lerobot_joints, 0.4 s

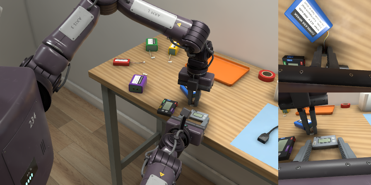R joints 69 -3 -94 74 1 -14 -108, 520 345 16, 40 89 -21, 91 -41 0, 61. L joints -39 137 17 86 -59 36 10, 515 434 13, 0 -1 -100, 94 -34 0, 12. Torso joints 579. Camera 424 -413 668, -10 80 -59, 99 11 -2
{"right_j1.pos": 68.7, "right_j2.pos": -3.2, "right_j3.pos": -94.2, "right_j4.pos": 74.0, "right_j5.pos": 1.2, "right_j6.pos": -14.0, "right_j7.pos": -107.5, "right_grip.pos": 56, "left_j1.pos": -39.1, "left_j2.pos": 136.6, "left_j3.pos": 17.0, "left_j4.pos": 86.2, "left_j5.pos": -59.2, "left_j6.pos": 36.4, "left_j7.pos": 9.8, "left_grip.pos": 11, "t1.pos": 579.4}

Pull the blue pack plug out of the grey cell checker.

{"right_j1.pos": 69.8, "right_j2.pos": 2.0, "right_j3.pos": -93.4, "right_j4.pos": 74.9, "right_j5.pos": 0.2, "right_j6.pos": -9.6, "right_j7.pos": -106.9, "right_grip.pos": 43, "left_j1.pos": -39.0, "left_j2.pos": 136.6, "left_j3.pos": 16.9, "left_j4.pos": 86.2, "left_j5.pos": -59.2, "left_j6.pos": 36.4, "left_j7.pos": 9.7, "left_grip.pos": 0, "t1.pos": 579.4}
